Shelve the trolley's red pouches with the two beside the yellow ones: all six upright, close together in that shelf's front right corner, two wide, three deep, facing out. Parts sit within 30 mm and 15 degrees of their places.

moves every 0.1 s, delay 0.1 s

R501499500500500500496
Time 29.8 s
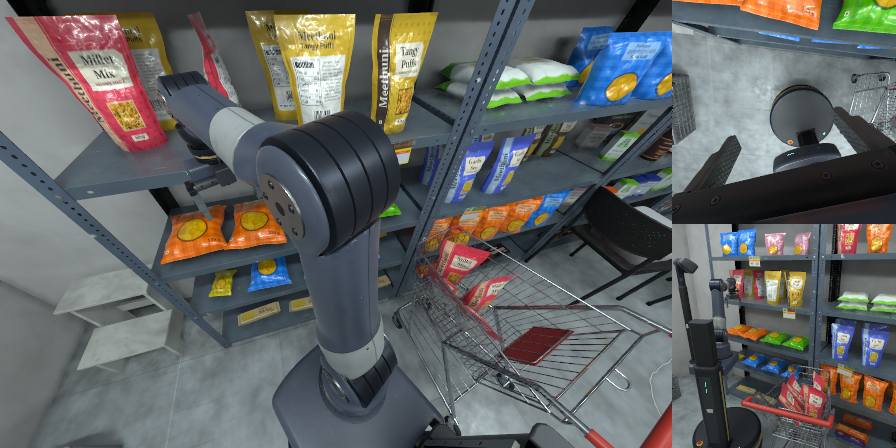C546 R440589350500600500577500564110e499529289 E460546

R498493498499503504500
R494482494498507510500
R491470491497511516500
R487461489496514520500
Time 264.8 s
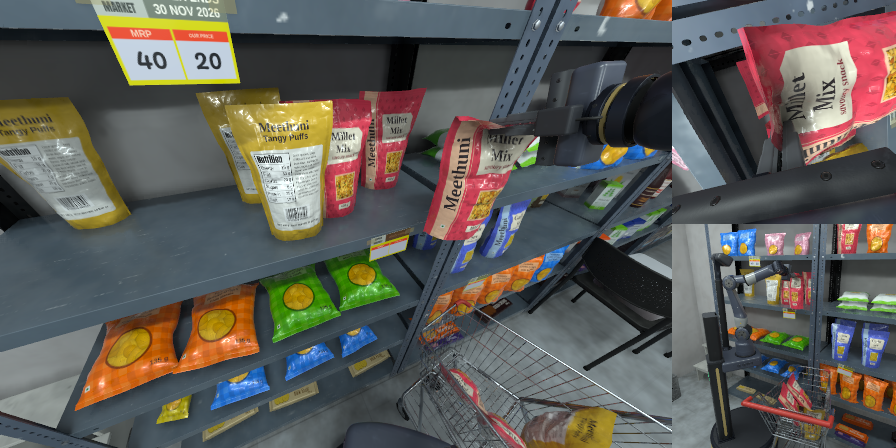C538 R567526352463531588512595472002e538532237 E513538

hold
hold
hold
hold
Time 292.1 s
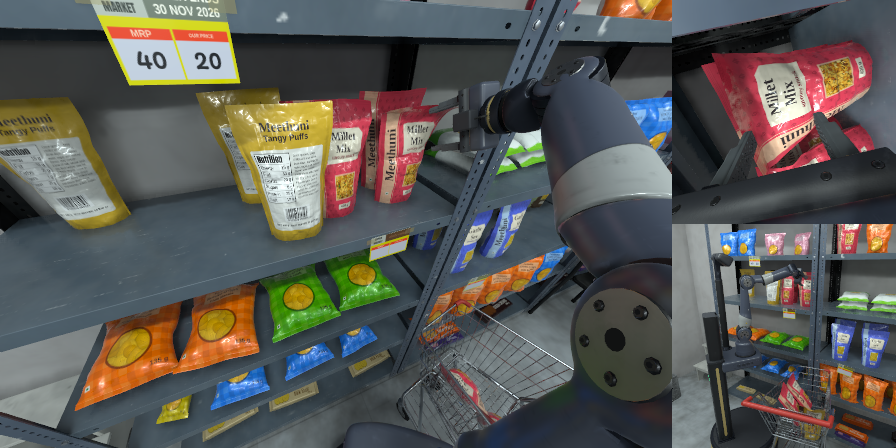C538 R556537386459540582518591464070e551531260 E513538

R513502468500500500516
R520508459499500499500
R526517459496500498500
R532529461493500497500
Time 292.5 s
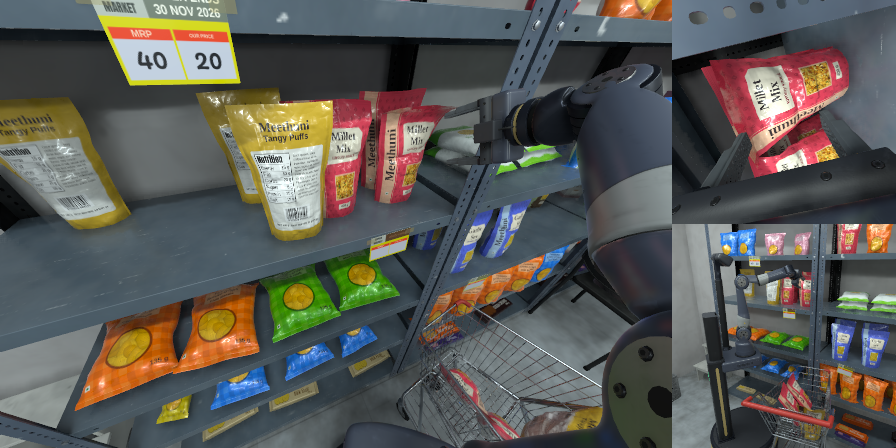C538 R562540373459542581519591463086e549531252 E513538

R535539465492500495500
R537545469491499495500
R537547471489499495500
R538549472489500494500
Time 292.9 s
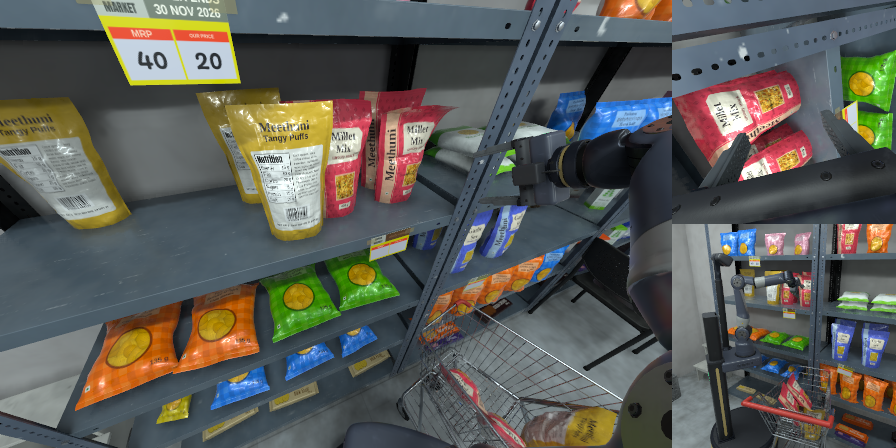C538 R578556358462553576525585453086e547531248 E513538

R538550473489500494500
R538550475489499495500
R538550475489499495500
R538550474489499494500
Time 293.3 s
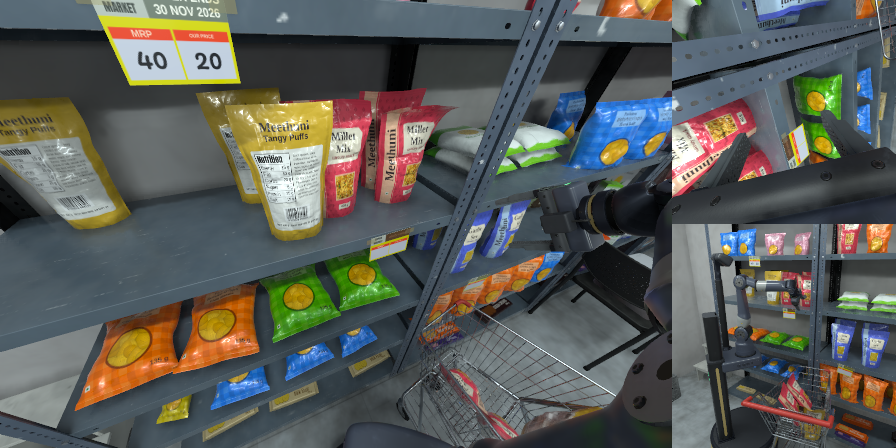C538 R595578347466567566532574441086e550531252 E513538

R537549474489499494500
R537549474489499495500
R538549474490499495500
R537548474490499495500
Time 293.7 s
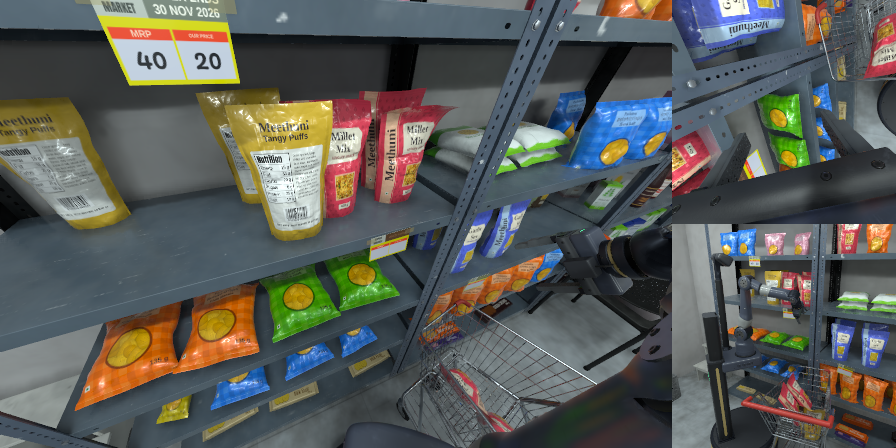C538 R613602335472580553540560431086e562532259 E513538

R536548474490499495500
R536548474490498495500
R536548473490498495500
R537548472490499495500
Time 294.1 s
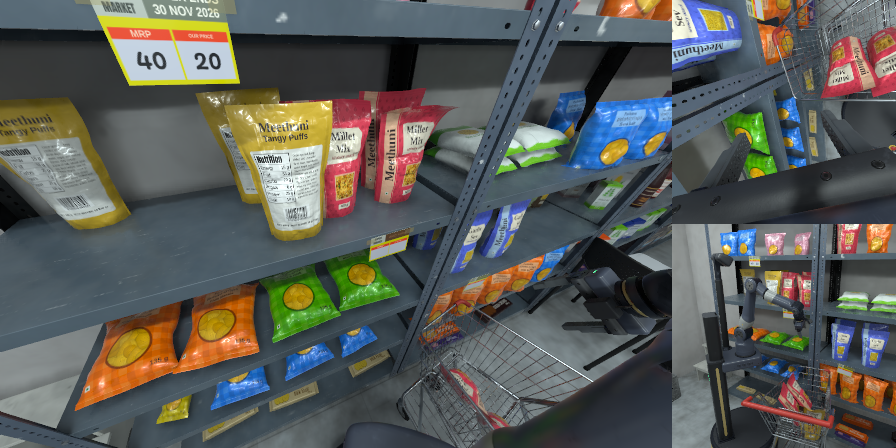C538 R629623324476588540546547424086e575536264 E513538

R536547472491499495500
R536547472491498495500
R536547472491498494500
R536547472491498494500
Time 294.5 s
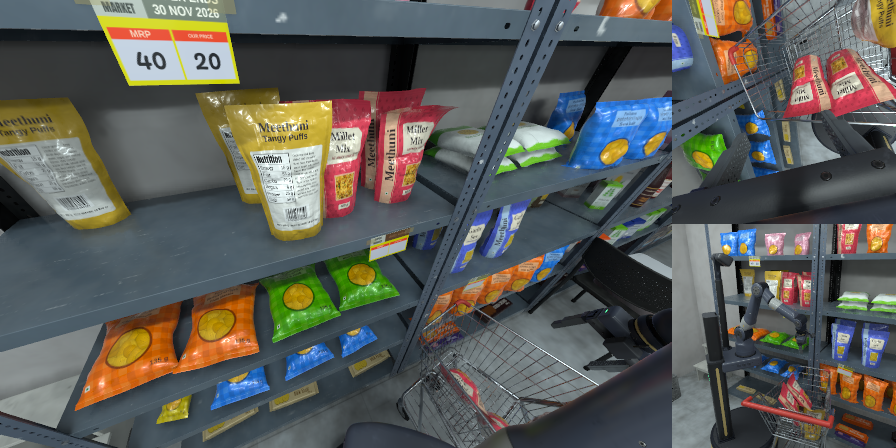C538 R643642313481594529550535421086e586541266 E513538

R535547472491498495500
R535547471492498495500
R535547471492497494500
R535546471492497494500
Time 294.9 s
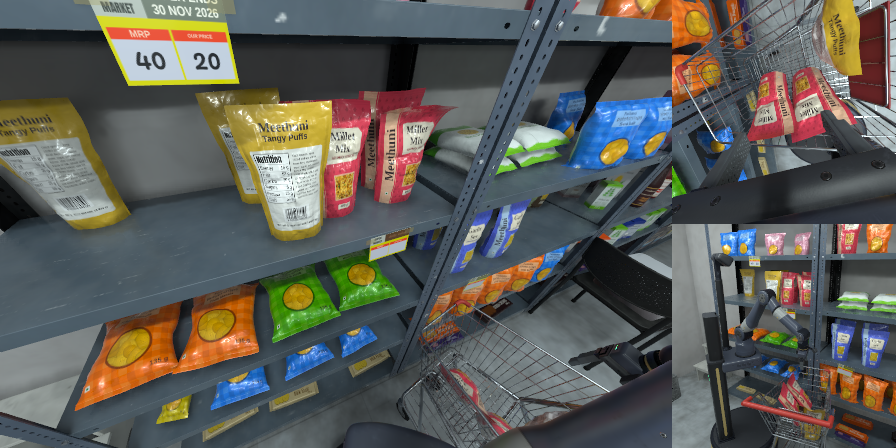C538 R659663301487598517555521419086e601551268 E513538

R534547471492498494500
R533545472492498494500
R531542473493498494500
R525534478494498495500
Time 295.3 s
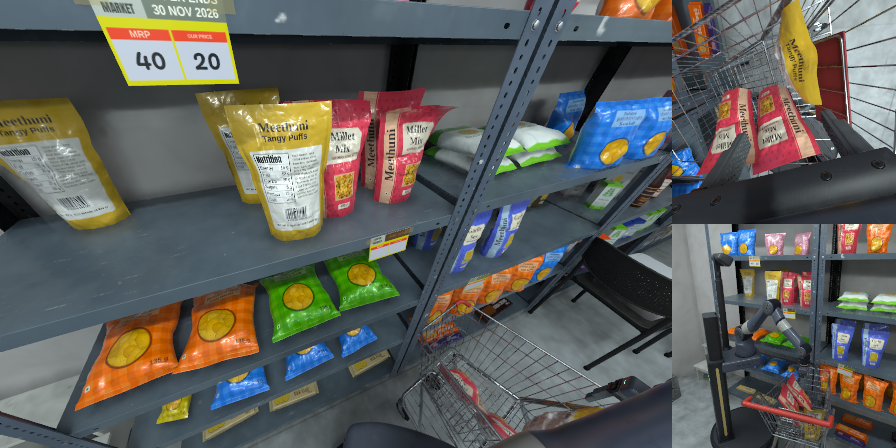C538 R675685287496600504560506420086e618568268 E513538

R518524484496498496500
R509512493498499497500
hold
R500499500
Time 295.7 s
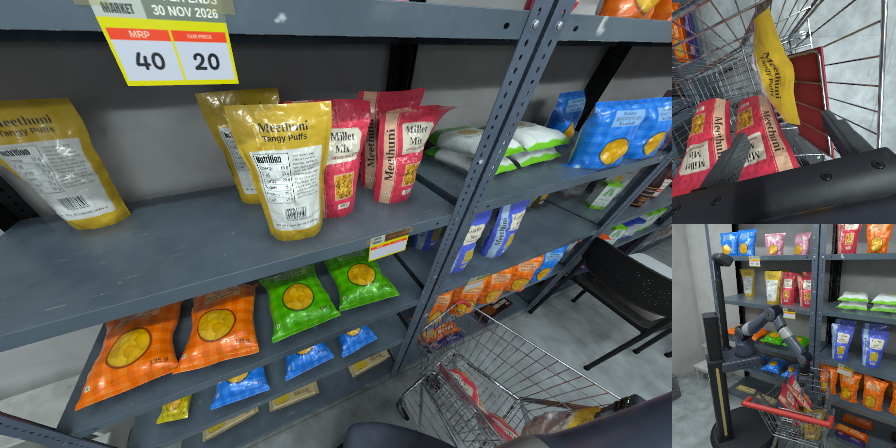C538 R680692283499600501561501421086e622574268 E513538

hold
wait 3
R498499501
hold
hold
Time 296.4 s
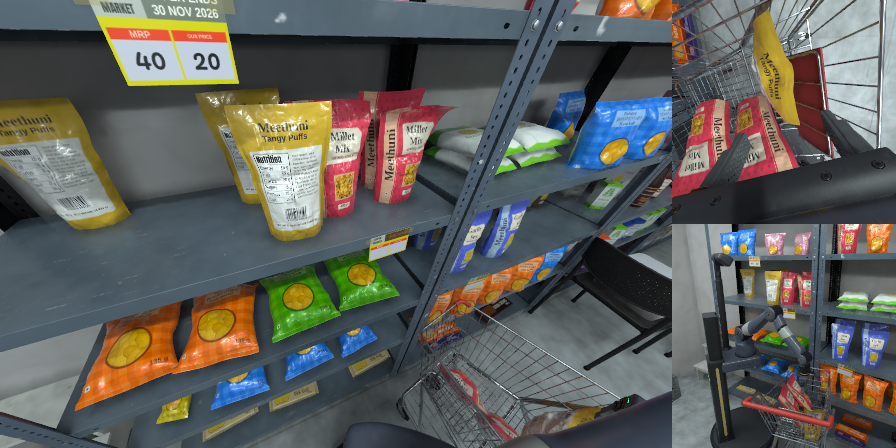C538 R680692283499600500561501421086e622574268 E513538

hold
R507514505
R515529510
R519538513
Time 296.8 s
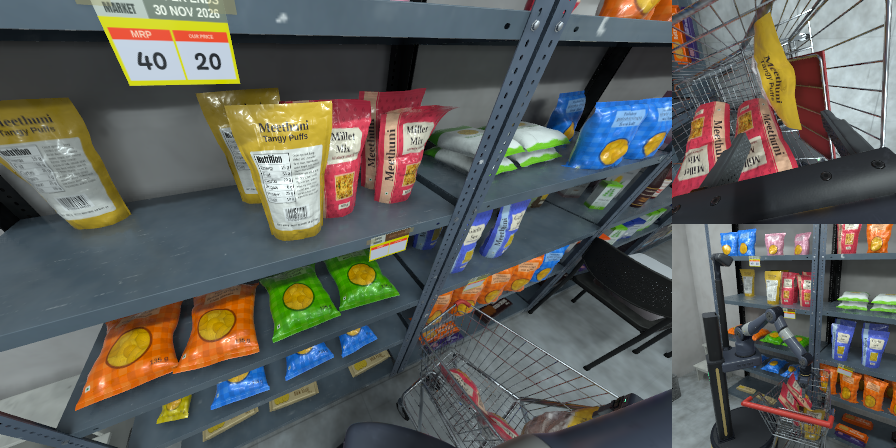C538 R683696285499600500561501421086e623576269 E513538

R519539513499500499500
R513538510
R506532505
R502528502
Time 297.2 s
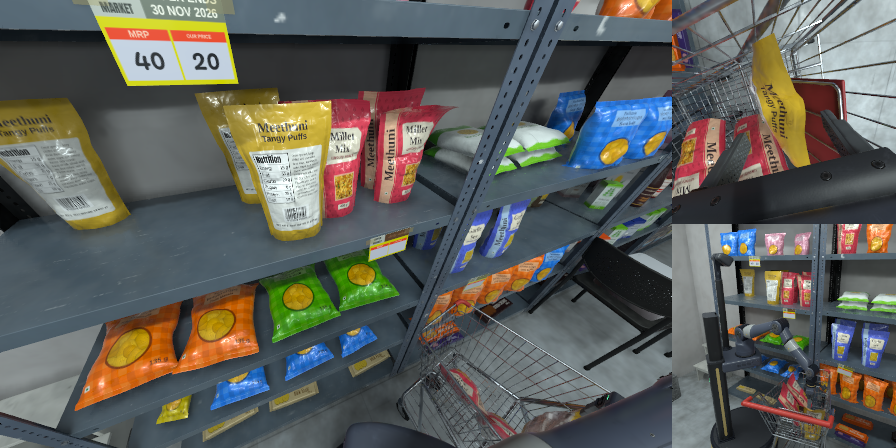C538 R689713290499600499561500421086e630594273 E513538

R500526501
R499524500
R498522501
R495510507
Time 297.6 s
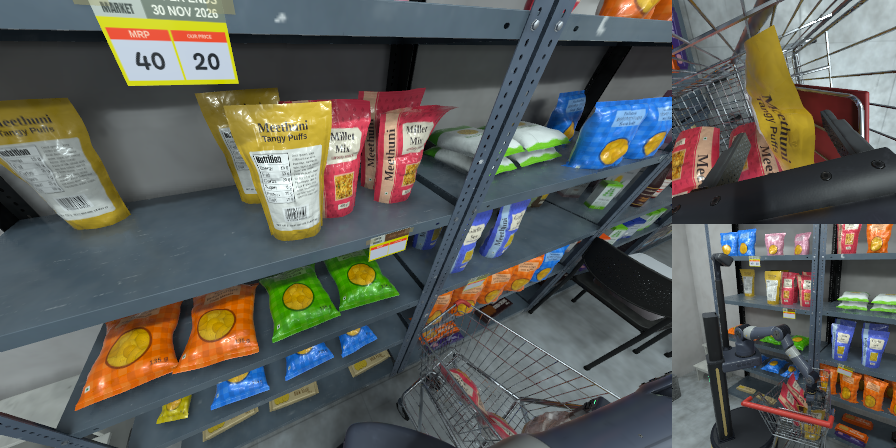C538 R689726290500600499561500421086e633606274 E513538

R492497512
R491491515
R489494515
R489498515
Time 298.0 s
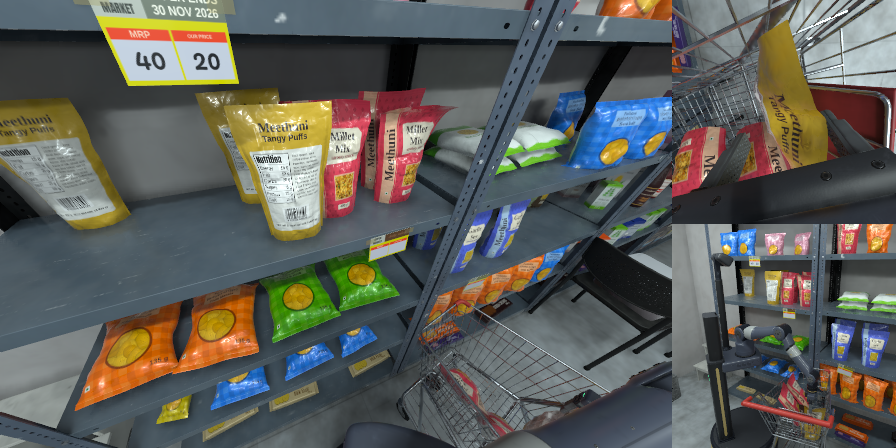C538 R685724296500600499561500421086e631603278 E513538

R490502515
R491507513
R493511510500500500460
R497509503500500500460
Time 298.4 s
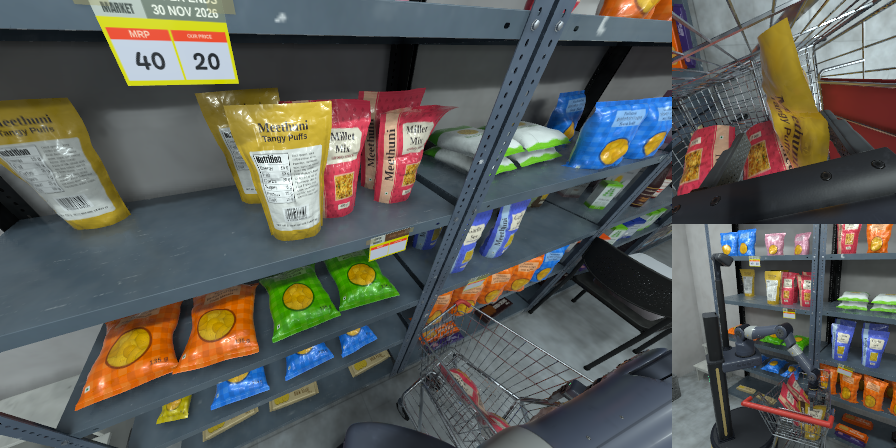C538 R682727301500600499561499421086e630603281 E513538

R501504497501500500460
R503501494501500500460
R504500493500500500460
R504499492500500500460
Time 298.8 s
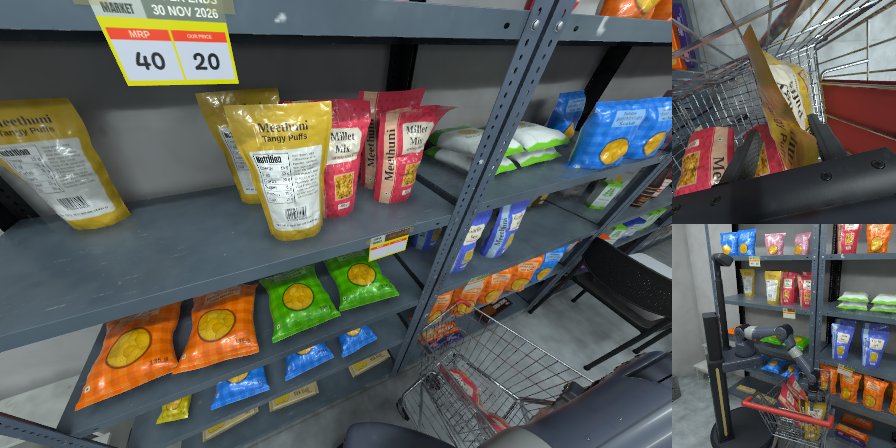C538 R683729300500600500561500421052e631606281 E513538

R504499492500500500460
R503499493500500500462
R503500493
R504500493
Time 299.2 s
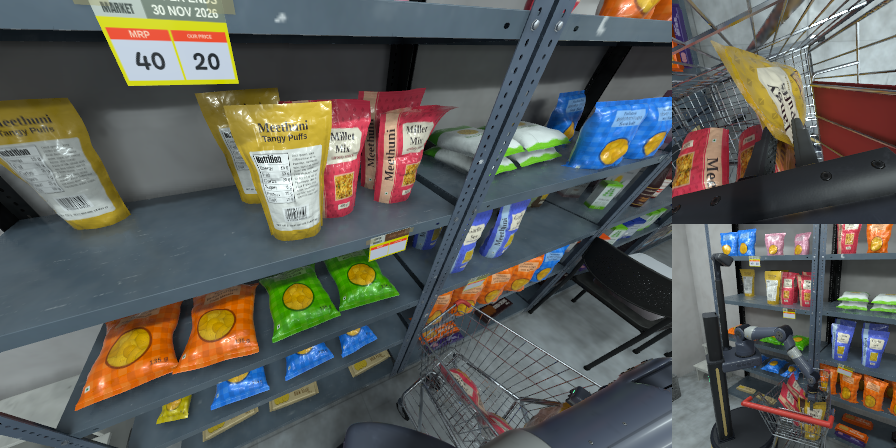C538 R685729297500600500561500421016e632606279 E513538

R504500493
R502499495
hold
hold
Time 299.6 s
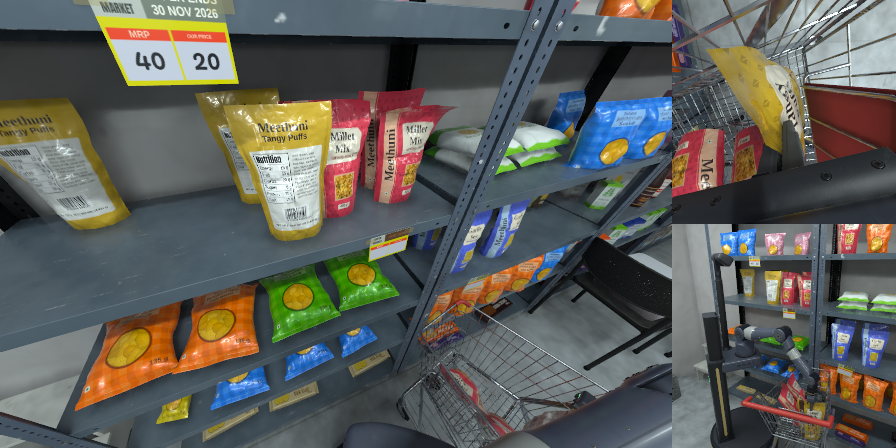C538 R686729295500600500561500421002e632607277 E513538

hold
hold
hold
hold
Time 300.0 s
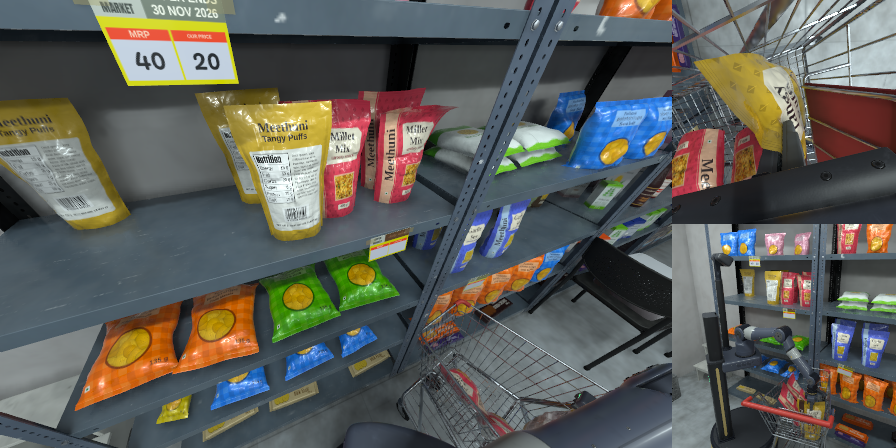C538 R686729295500600500561500421002e632607277 E513538

hold
hold
hold
hold
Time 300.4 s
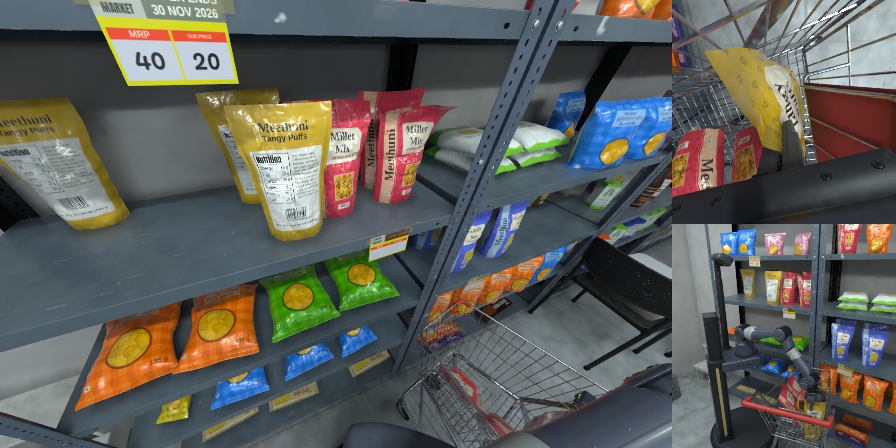C538 R686729295500600500561500421002e632607277 E513538

hold
hold
hold
hold
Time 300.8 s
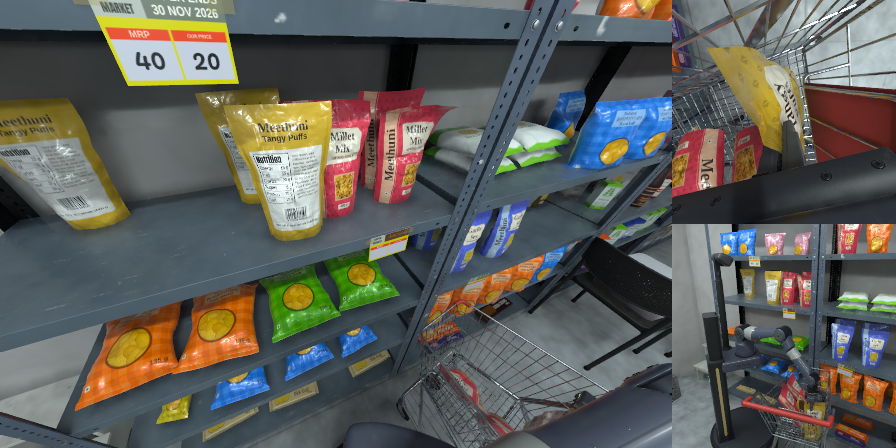C538 R686729295500600500561500421002e632607277 E513538

hold
hold
hold
hold
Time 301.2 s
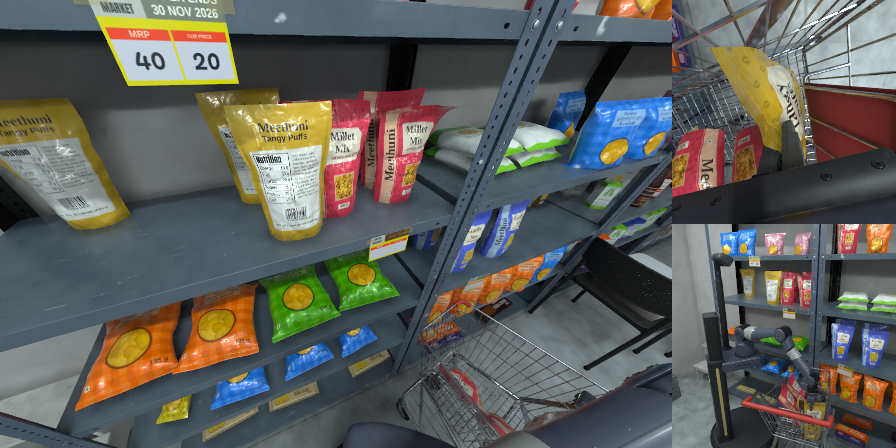C538 R686729295500600500561500421002e632607277 E513538

R499496500
R499491501
R498484502
R498478503
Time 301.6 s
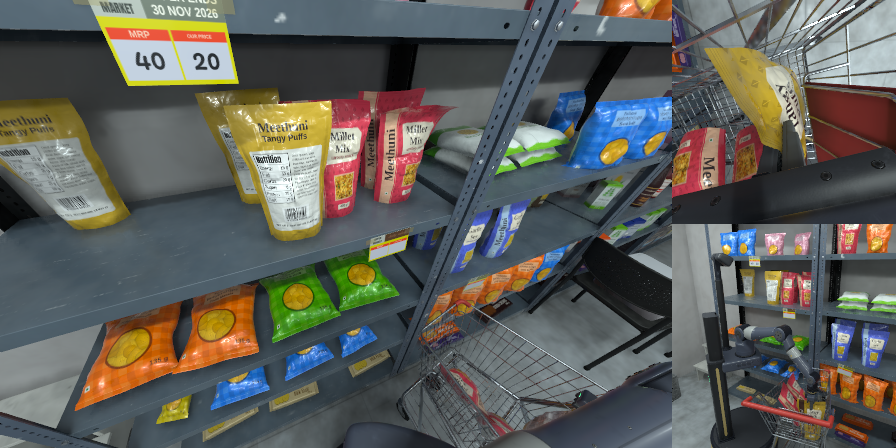C538 R686726295500600500561500421002e632604277 E513538

R496471504
R495464507
R492456509
R487452510
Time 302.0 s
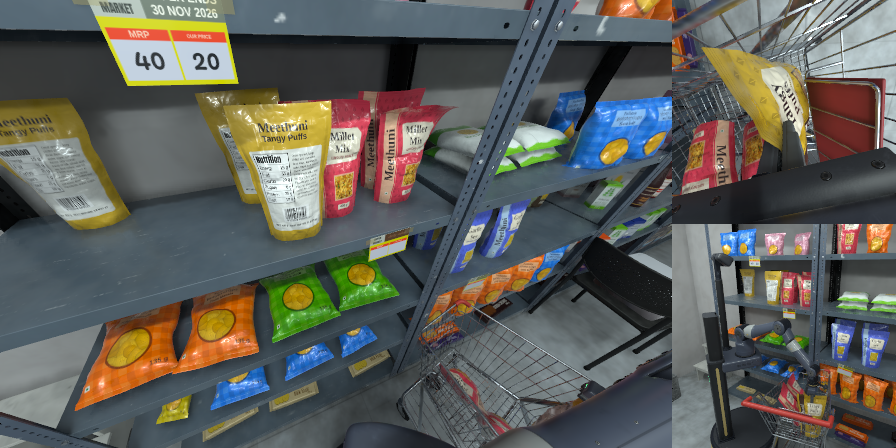C538 R684711298500600500561500421002e628592278 E513538

R478448514502501501500
R469448517503501502500
R465448518504501503500
R463447520505501504500
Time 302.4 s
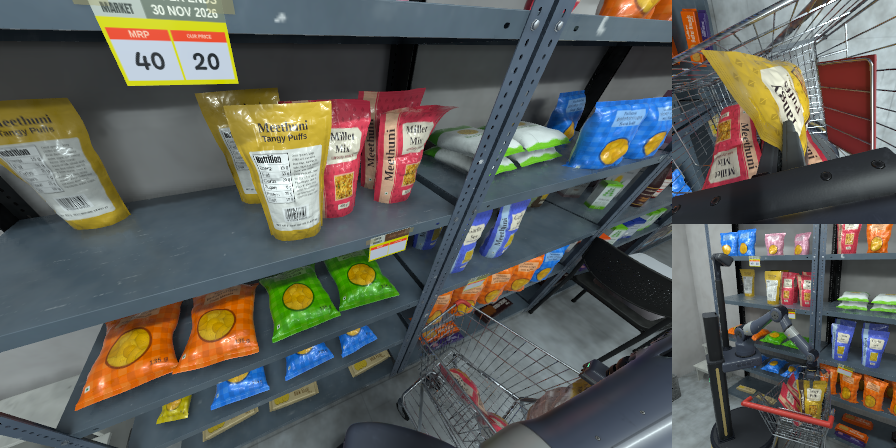C538 R672689305498600504560504420002e617572279 E513538

R462447521505502504500
R461448521506502505500
R461448521506501505500
R461447521507501505500
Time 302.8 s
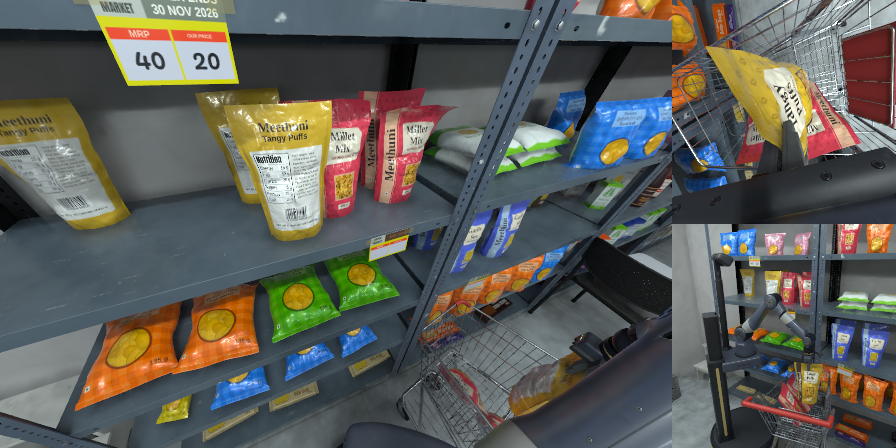C538 R658670313493599511558513419002e606558278 E513538

R461448521507501505500
R461448521507501505500
R460448521508501506500
R460449521508502506500
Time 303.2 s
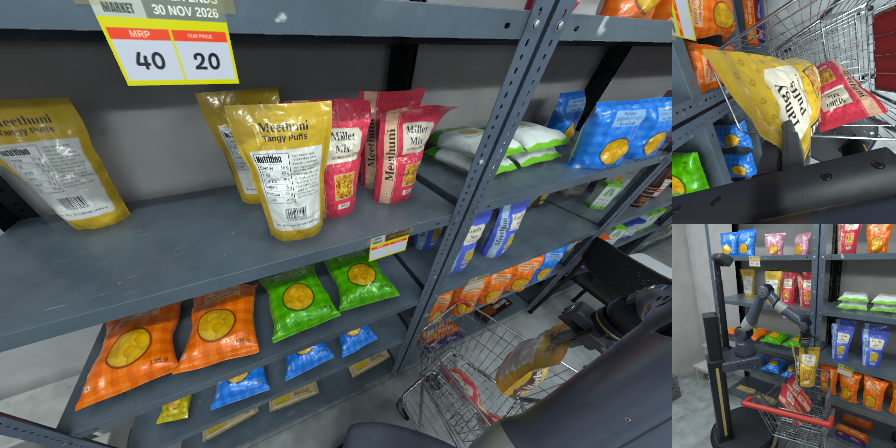C538 R638645323486597522555526420002e585542272 E513538

R460449521508501506500
R460448520508501506500
R459447520508501506500
R459448519508501505500
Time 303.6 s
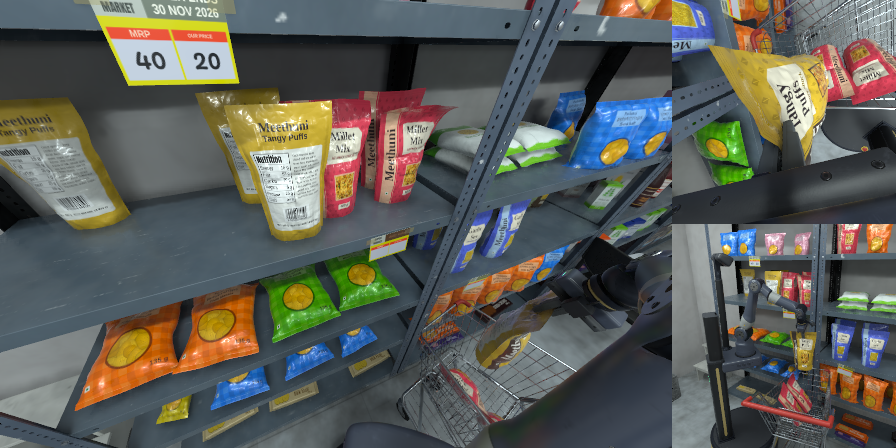C538 R623625330480593531551537422002e573537267 E513538

R459448519509501506500
R459448518509500506500
R459448518509500506500
R458447517510501506500
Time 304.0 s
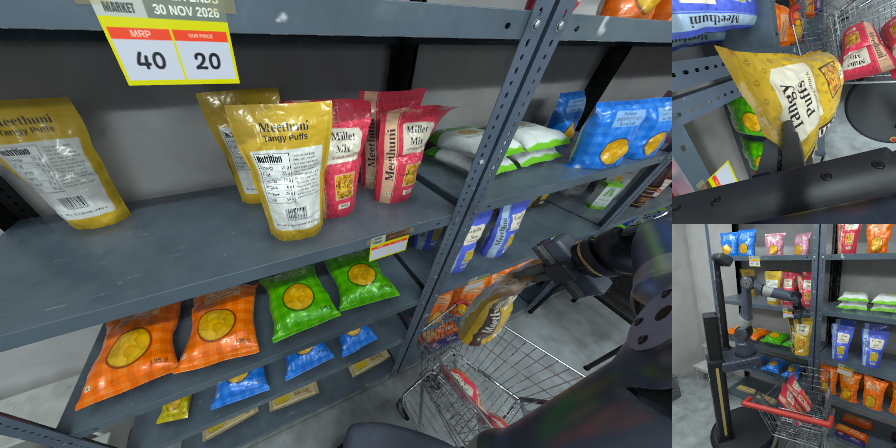C538 R605603338474587542548549427002e560532260 E513538

R458447516510500506500
R459447515510500506500
R459447514510500507500
R458447512510500507500
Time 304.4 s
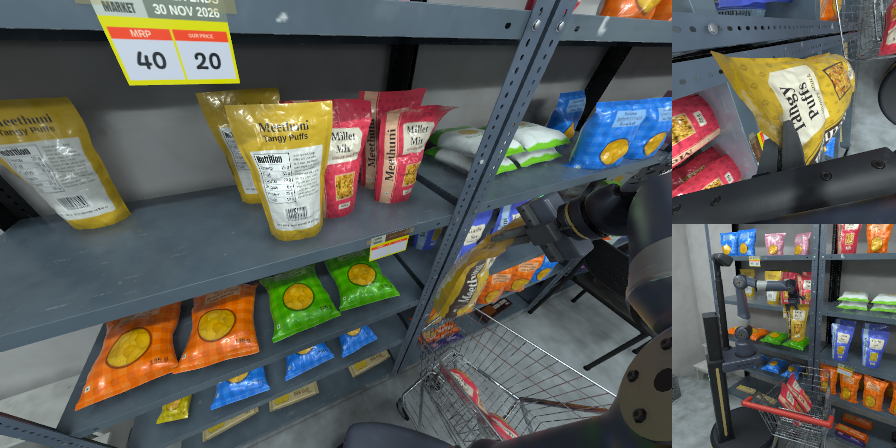C538 R584578345467577554541564435002e548531249 E513538

R458446510510500507500
R459446509511500506500
R459447506512501507500
R460449502511501507500
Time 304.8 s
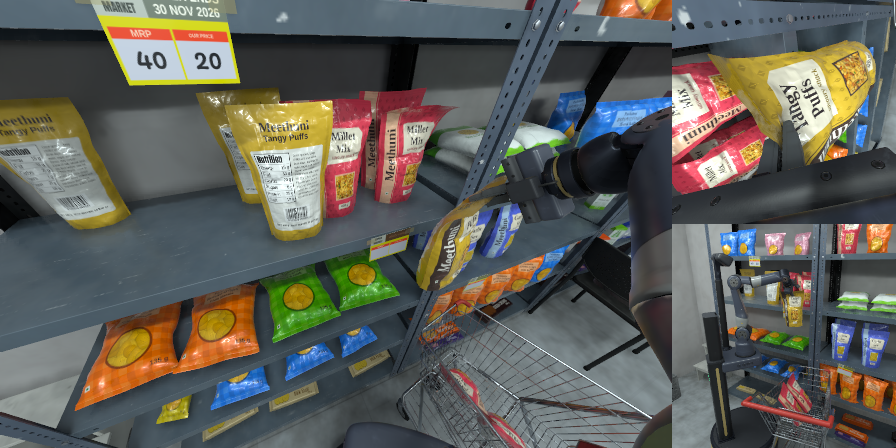C538 R565556348460565565534576445002e542531241 E513538

R463452499511501507500
R467456496511501506500
R473463493510501505500
R478469491509501505500
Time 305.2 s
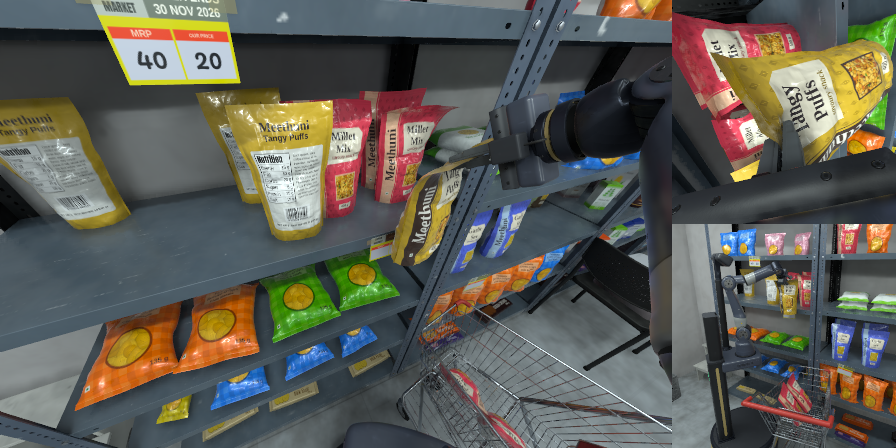C538 R552539347457553573528585455002e539532234 E513538

R483476491507501505500
R487481491506501504500
R491487494505501502500
R494491495503500502500
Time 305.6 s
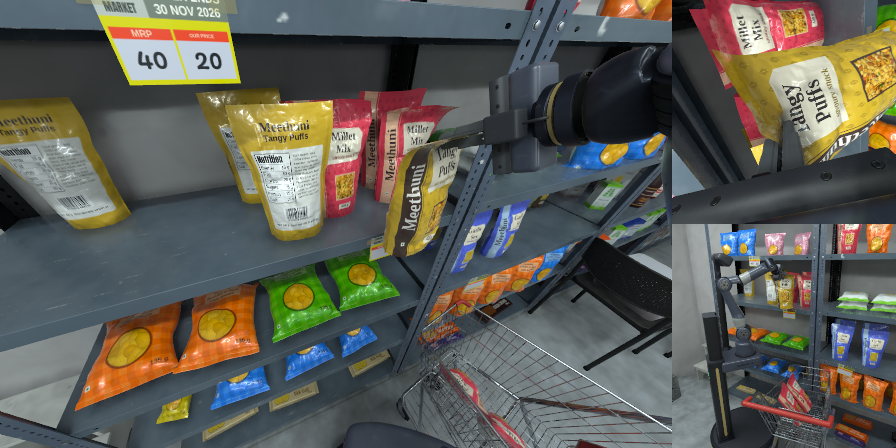C538 R544529343456543579522590463002e536534225 E513538

R498495498502500501500
hold
hold
hold
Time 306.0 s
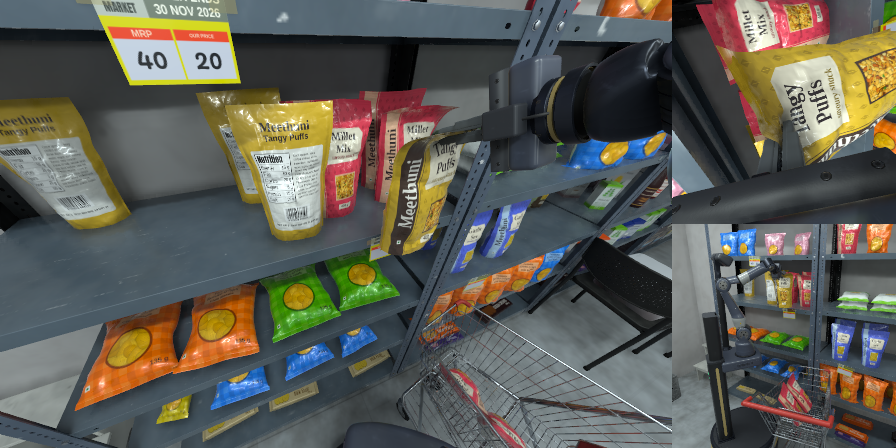C538 R543528342455541579521591464002e536535225 E513538

R501499499501500501500
hold
hold
hold
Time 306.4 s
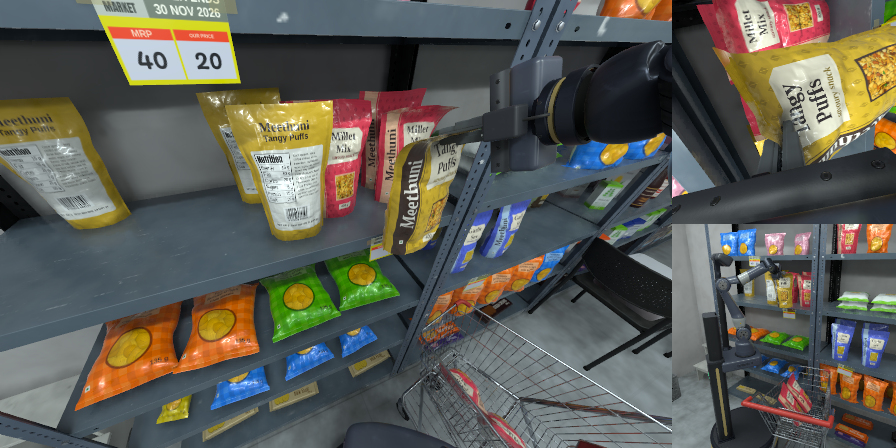C538 R543528342455541579521591465002e536535225 E513538

hold
hold
hold
hold
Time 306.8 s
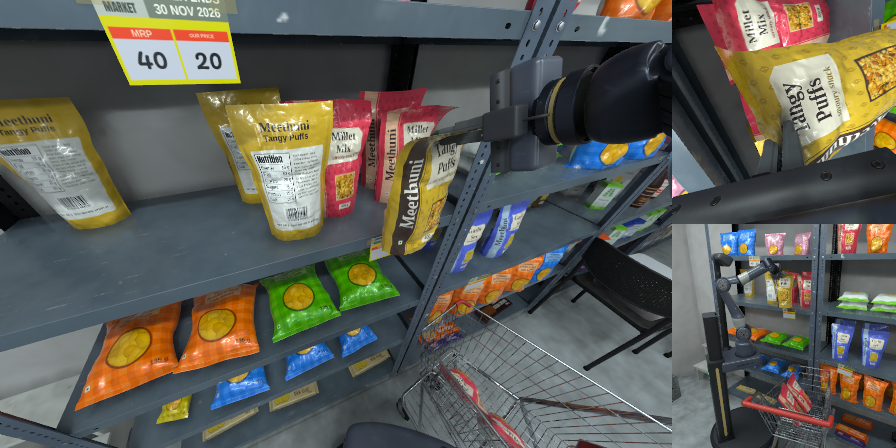C538 R543528342455541579521591465002e536535225 E513538

hold
hold
hold
R501499500
